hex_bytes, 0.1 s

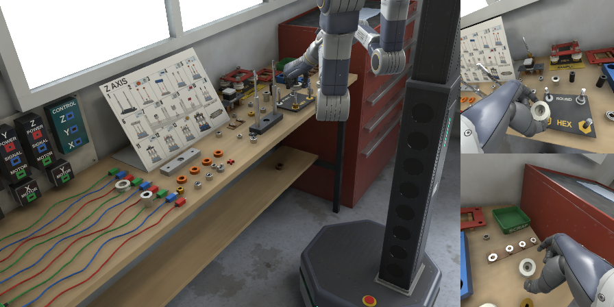R 385 645 1783, -34 94 -1, -3 0 100, 47, tips 15 4 124, 15 89 125, 7 43 74, -10 40 66, -21 39 59. L 194 589 1443, 6 94 34, 98 0 -17, 23, tips 15 -18 124, 15 -68 126, 6 -44 66, -10 -41 59, -21 -41 53. Base. Camera 698, -4 51 86, 100 8 0

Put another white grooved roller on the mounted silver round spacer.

7F77FB83980080080085880081F8008007DE8018008008008008008008008008007F97FA80F812802807EAA800800800800800800800800800800800800800800800800800800
